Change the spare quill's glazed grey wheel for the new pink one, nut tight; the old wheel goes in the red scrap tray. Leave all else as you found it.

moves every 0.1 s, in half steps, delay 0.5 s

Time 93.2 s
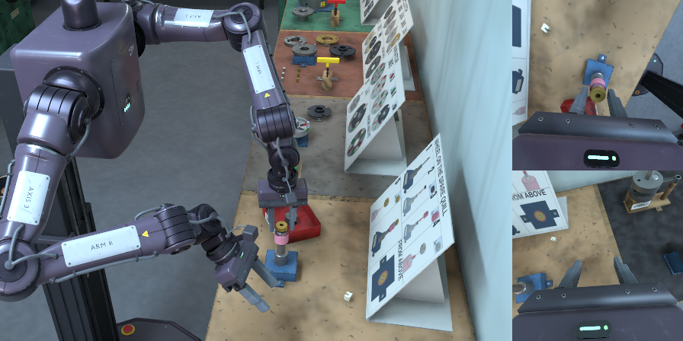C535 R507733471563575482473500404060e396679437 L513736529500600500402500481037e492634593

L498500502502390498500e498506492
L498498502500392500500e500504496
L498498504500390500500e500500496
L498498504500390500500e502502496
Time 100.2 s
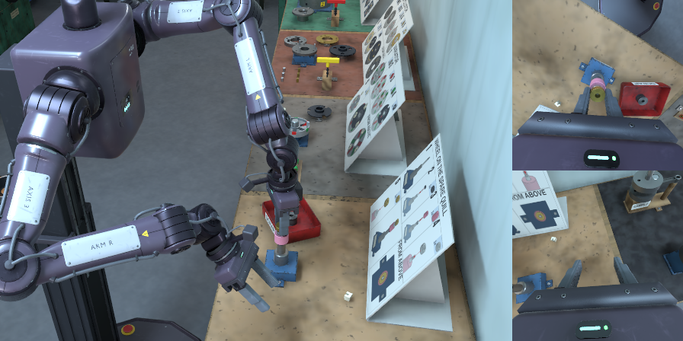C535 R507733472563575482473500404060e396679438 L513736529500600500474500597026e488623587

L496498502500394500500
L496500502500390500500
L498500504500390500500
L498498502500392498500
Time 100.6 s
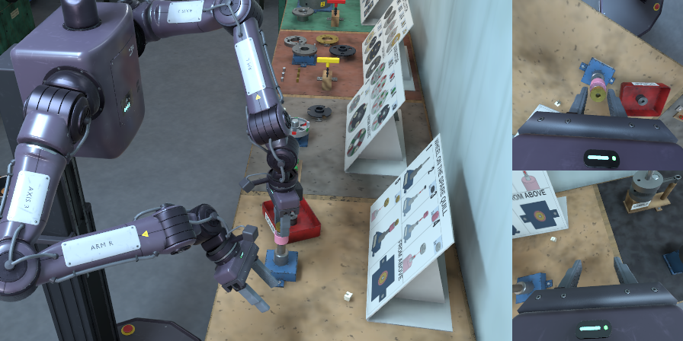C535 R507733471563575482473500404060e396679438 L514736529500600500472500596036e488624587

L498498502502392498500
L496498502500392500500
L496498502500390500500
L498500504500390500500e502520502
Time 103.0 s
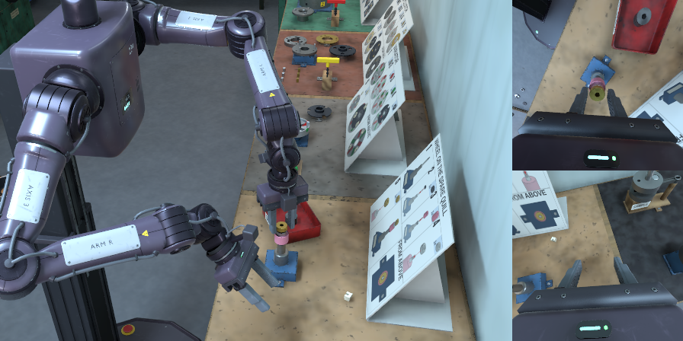C535 R507733471563575482473500404060e396678437 L514736529500600500588500547036e492640595

L496498502500498500500
L496498500500500500463
hold
L498498502
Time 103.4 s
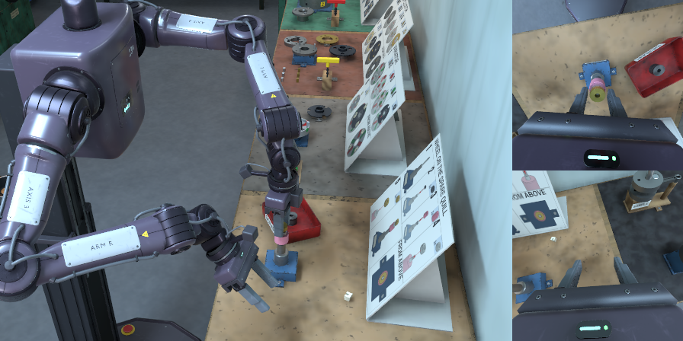C535 R506733472563575482473500404060e396679438 L514736529500600501526500597036e492643596

hold
hold
hold
L498498502500508500500
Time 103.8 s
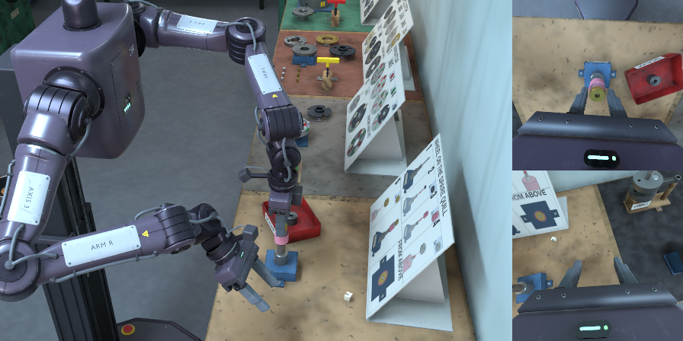C535 R507733472563575482473500404060e396679438 L513736529500600501517499599036e492644596

L498498502500546500500
L498498502498588500500
L498498502498606500500e497472490
L498498502498608500500
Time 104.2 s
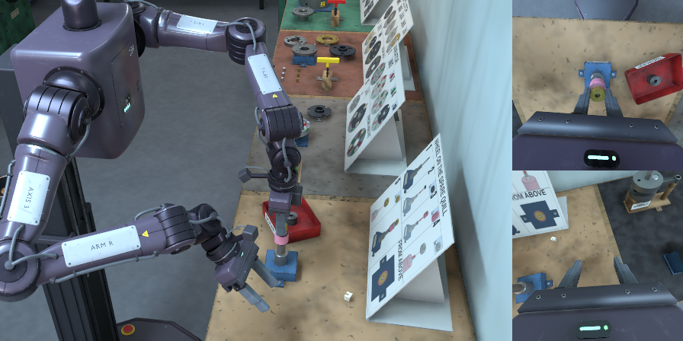C535 R507733472563575482473500404060e396679438 L513736529499600501517500599026e492644596

L498498502500610500500
L498498502500610500500e495466484
L498498502498608500500
L498498502500608500500
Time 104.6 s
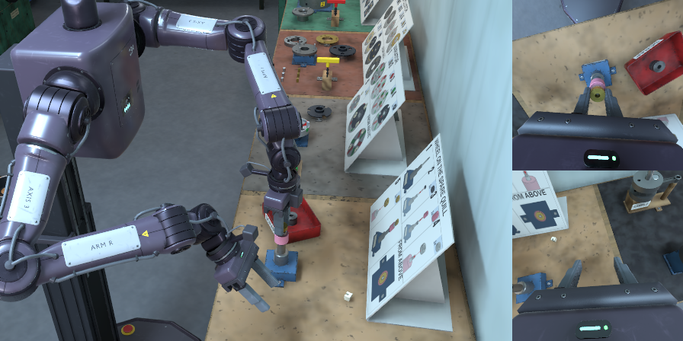C535 R507733472563575482473500404060e396679438 L513736529500600501550500587026e492642595

L498498502500610500500e491470481
L498498502500610500500
L498498502500608500500e495490490
L498498502500608500500e500504498
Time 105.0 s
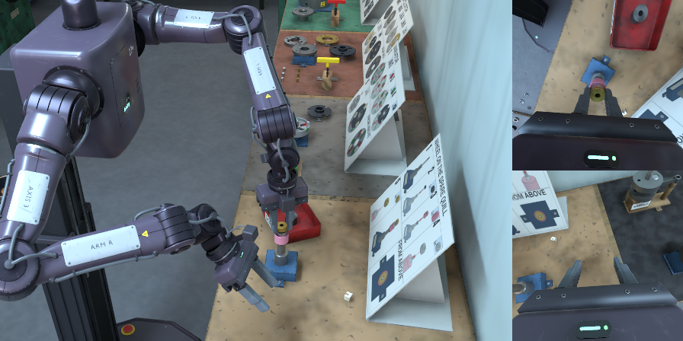C535 R506733472563575482473500404060e396679438 L513737529500600500598500521026e492635593

L498498502500608500500e500504496
L500498502500610502500e500506496
L500498502500610502500e498502492
L500498502500608500500e498498494
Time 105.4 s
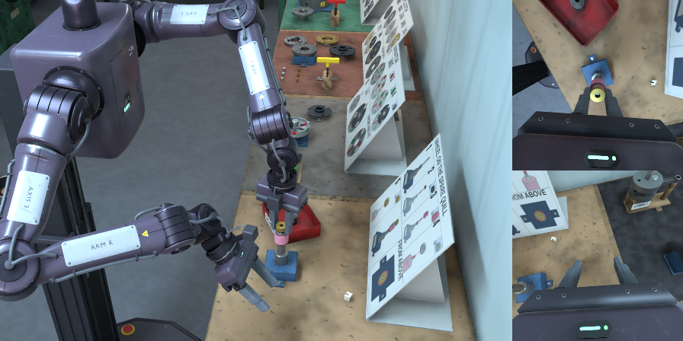C535 R506733472563575482473500404060e396679438 L513737529500600500581500442026e490628590

L500498502498608500500e500502498
L500498502498610500500e500502498
L500498502498610500500e500502498
L500498502498610500500e500502498
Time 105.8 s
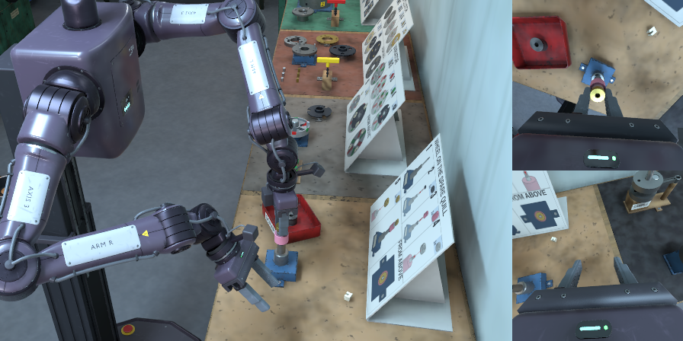C535 R507733472563575482473500404060e396679438 L513737529500600500512500401026e490628590

L498498502498608500500e500504498
L498498502498608500500e500504498
L498498502498610500500e500504496
L498498502498610502500e500504496
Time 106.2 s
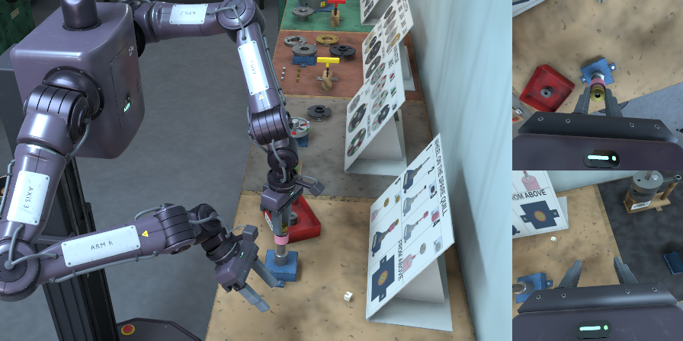C535 R506733472563575482473500404060e396679438 L513737530499600501434500425026e490628589

L498498502498610502500e500504496
L498498502500610502500e495494490
L498498502500608500500
L498498502500602500500
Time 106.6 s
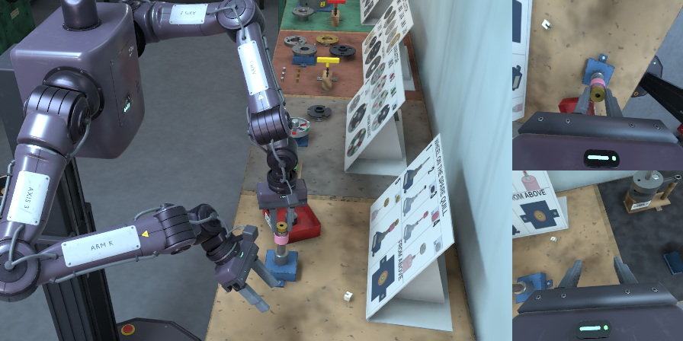C535 R507733472563575482473500404060e396679438 L513737530500600501400500498026e490627589

L498498502500564500500
hold
hold
L498498502500500500500
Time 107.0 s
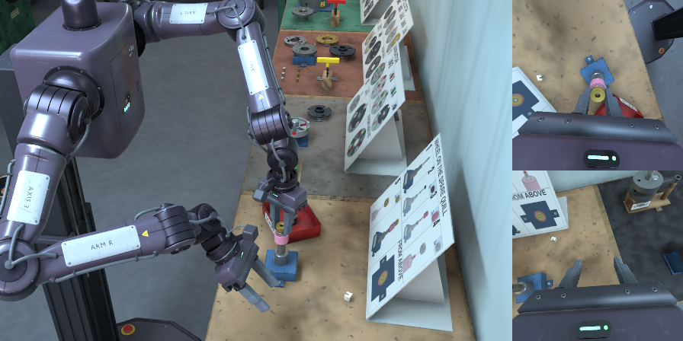C535 R507733472563575482473500404060e396679438 L513737530500600500432500573026e489627589

hold
L498498502500500500511
hold
hold
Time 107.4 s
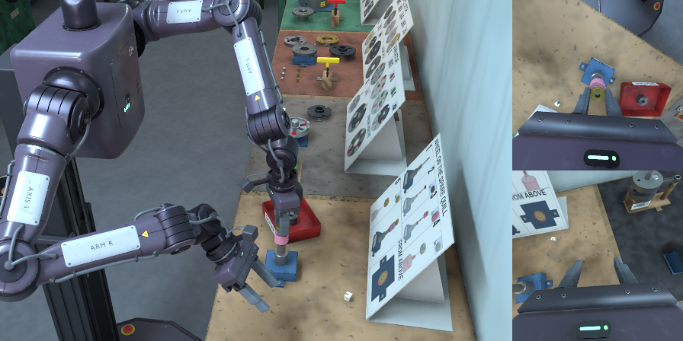C535 R506733471563575482473500404060e396679438 L514737529500600500474500597026e488623587

hold
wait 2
L496498504500492500500
L496498502500454500500
L498500502500414500500
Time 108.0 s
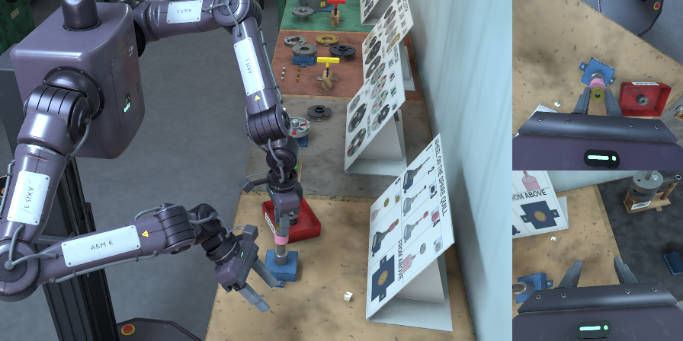C535 R507733472563575482473500404060e396679438 L514737529500600500474500597033e488623587

L500500504500396500500
L498500504500394500500
L498498502500394500500
L496498502500394500500
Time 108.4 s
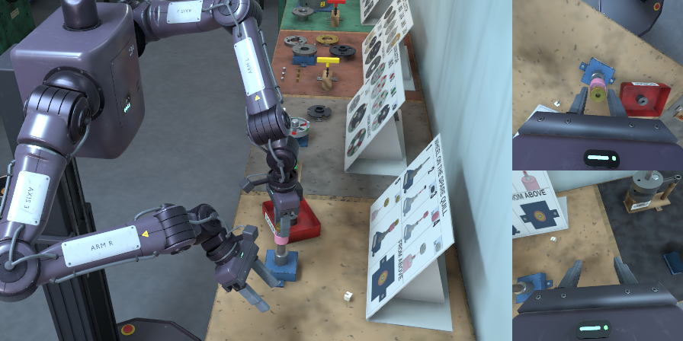C535 R507733471563575482473500404060e396679438 L514737529500600500472500596037e488623587

L496498502502394498500
L496500502502394498500
L498500502500394500500
L498498504500392500500
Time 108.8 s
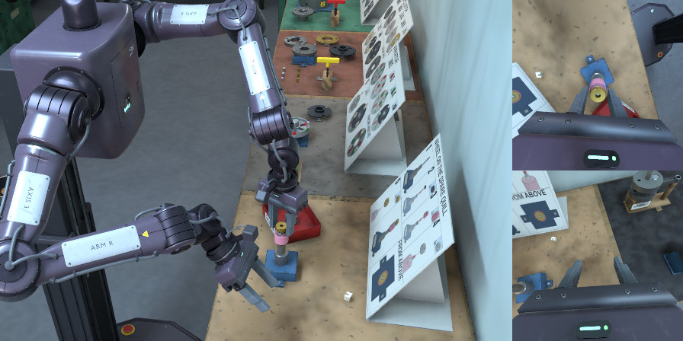C535 R507733472563575482473500404060e396679438 L514737529499600500415499553037e490629591

L498498504500392500500e500516502
L498500502500394498500e500500494
L498498502500394498500e500502496
L496498500500402500500e498500494
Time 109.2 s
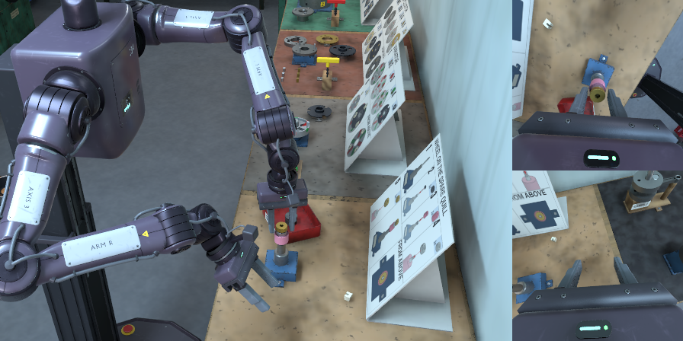C535 R507733472563575482473500404060e396679438 L513737529500600501403500475037e492636593

L496498502500438500500
hold
hold
L498500504500500500463
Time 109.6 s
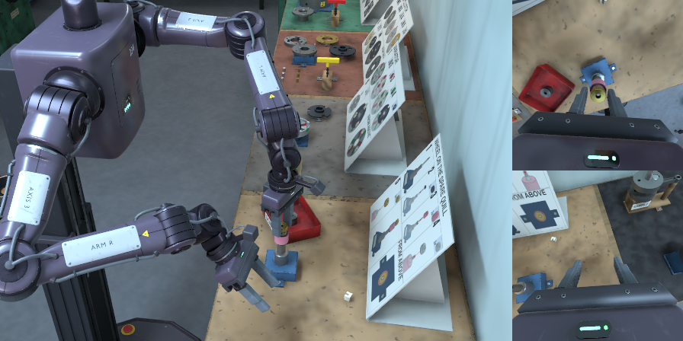C535 R507733472563575482473500404060e396679438 L514737530500600500453500412037e492640595

hold
hold
hold
hold
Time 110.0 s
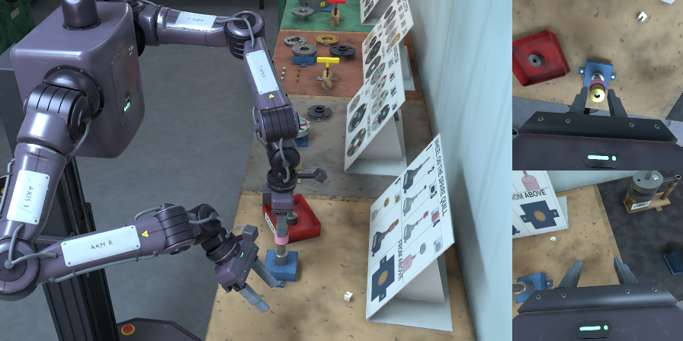C535 R506733471563575482473500404060e396679438 L513737529500600500499500400037e492640595

hold
L498498502500508500500
L498498502500546500500
L498498502500586500500e497472486
L498498502500606500500
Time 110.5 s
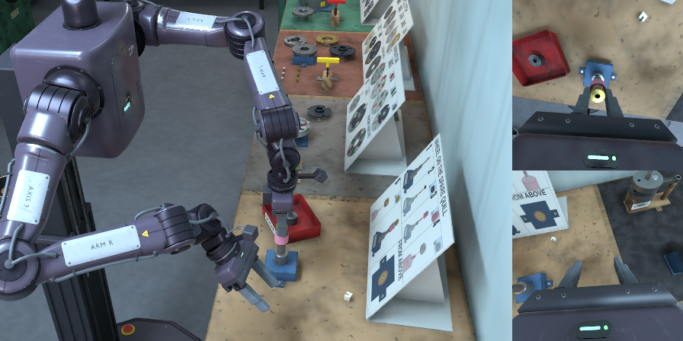C535 R507733472563575482473500404060e396679438 L514737529500600500499500400027e492640595

L498498502500608500500
L498498502500608500500
L498498502500608500500
L498498502500608502500
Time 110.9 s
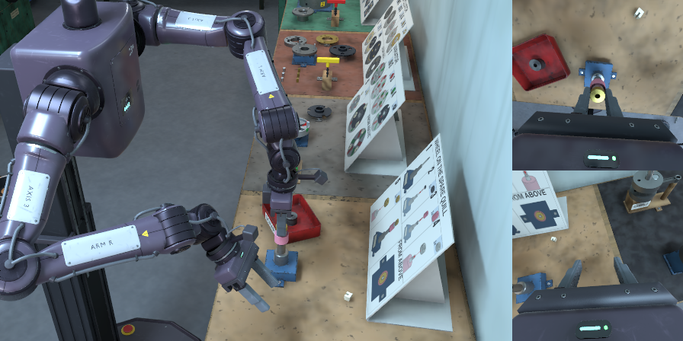C535 R507733472563575482473500404060e396679438 L514737529500600500484500401027e492639594

L498498502500606502500e495488490
L498498504498590500500e500502498
L498498504498572500500
L498498504500564500500e498500492
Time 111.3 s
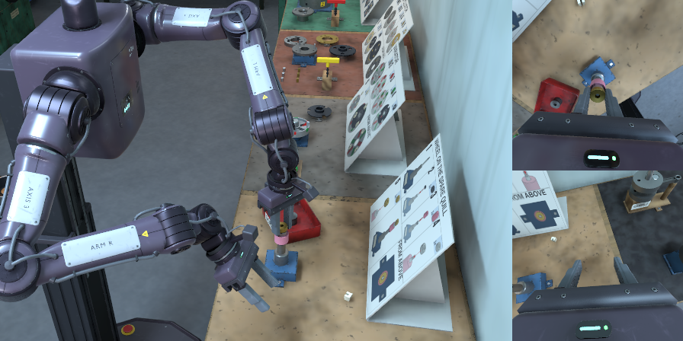C535 R506733472563575482473500404060e396679438 L513737529500600501417500444027e491632591

L498498504500564500500e500506494
L498498502500564500500e500506496
L498498502500566500500
L498498502500566500500e495494488
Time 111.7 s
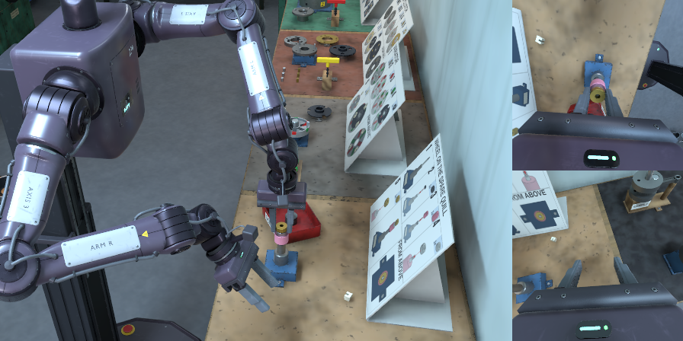C535 R506733471563575482473500404060e396679438 L513737529500600500401500517027e490628590

L498498502500560500500
L498498502500536500500
L498498502500516500500
hold
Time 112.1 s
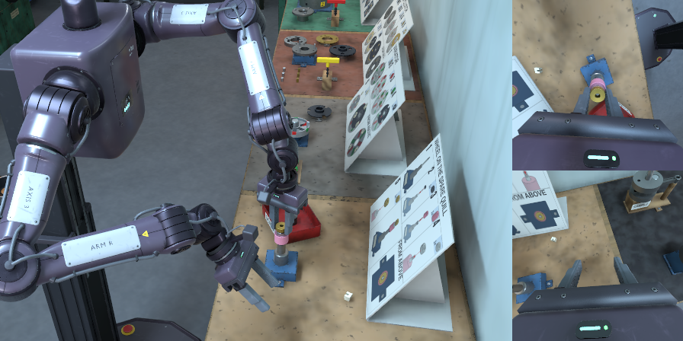C535 R507733472563575482473500404060e396679438 L513737530500600500420500560027e490628590

hold
L498498502500502500524
hold
hold
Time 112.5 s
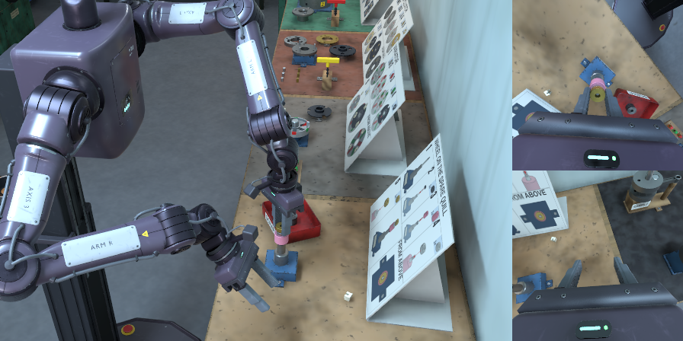C535 R506733472563575482473500404060e396679438 L514737530500600501449499586026e489626588

hold
hold
hold
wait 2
L496496502498500500509
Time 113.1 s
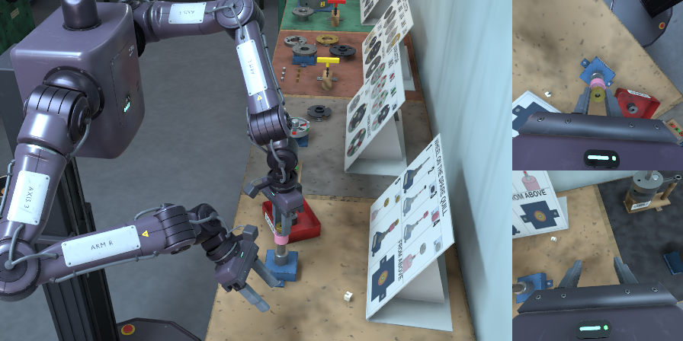C535 R507733472563575482473500404060e396679438 L514737530500600501450499587028e489626588

L498484502
L498468504500500500520
L497454508498500498500
L497448512494496494500
L497460522487492489500
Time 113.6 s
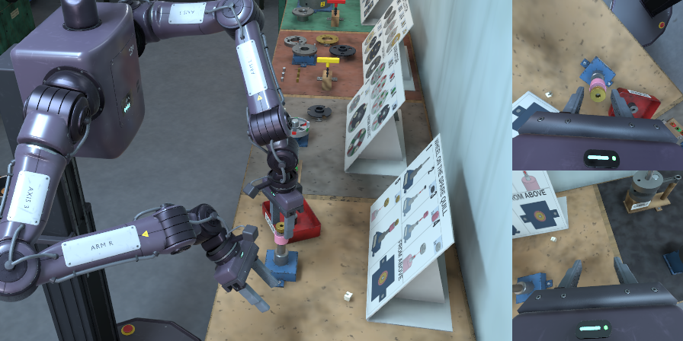C535 R507733471563575482473500404060e396679438 L514737529500600501451499587050e489626588

L496478532483490483500
L496484536479488481500
L496484536477488479500
L494484536477488479500
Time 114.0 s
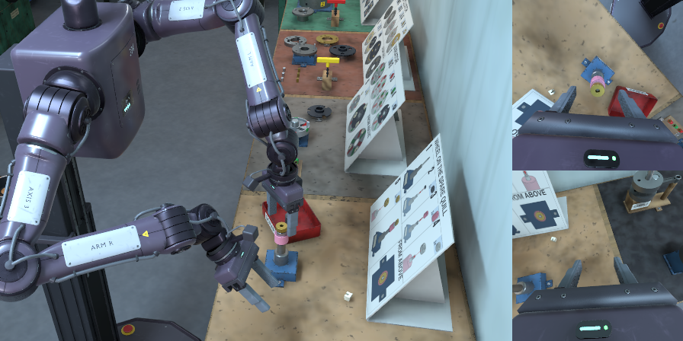C535 R507733471563575482473500404060e396679438 L513731530500600500451501587079e489621591

L494484536477488479500
L494482536477488479500
L494482536477488479500
L496484534479488481500
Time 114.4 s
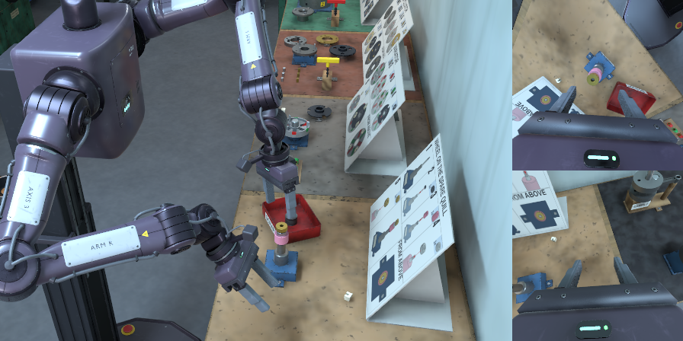C535 R507733472563575482473500404060e396679438 L513724536512598488446517582079e490616606

L496486530483490485500
L497490520487494491500
L497494512494496494500
L498498506498498496500
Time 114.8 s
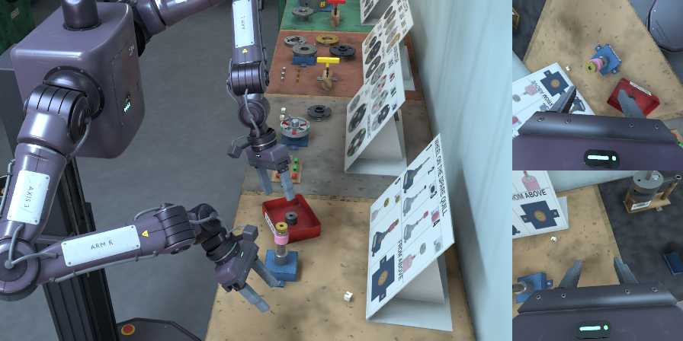C535 R507733472563575482473500404060e396679438 L513721543529592472443540572079e489615624

L498498502
hold
hold
hold
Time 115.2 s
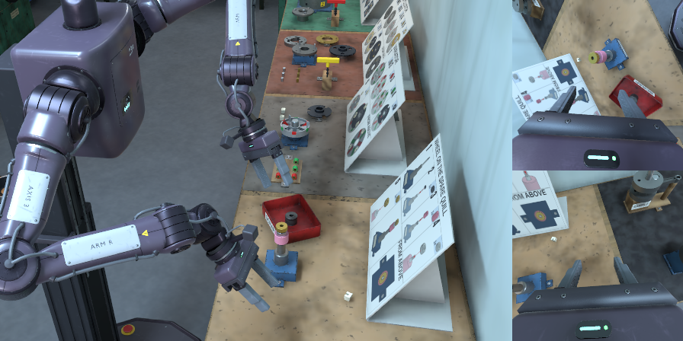C535 R506733472563575482473500404060e396679438 L512718549541583463444555561079e486616637

hold
hold
hold
hold
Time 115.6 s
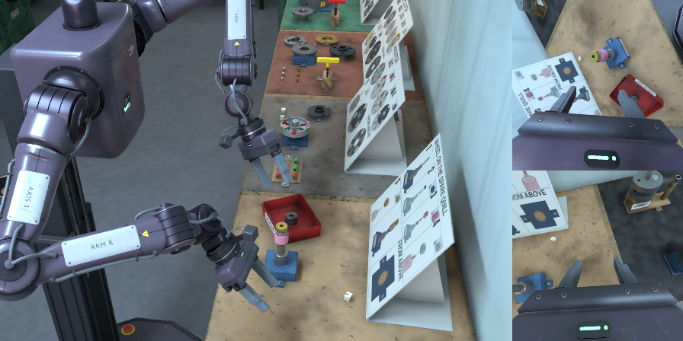C535 R507733471563575482473500404060e396679438 L512718550543582463444557560079e486616638

hold
hold
hold
hold
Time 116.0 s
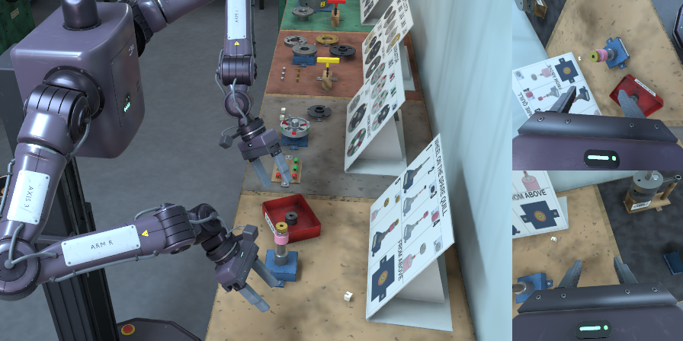C535 R507733472563575482473500404060e396679438 L512718550543582463444557560079e486616638

hold
hold
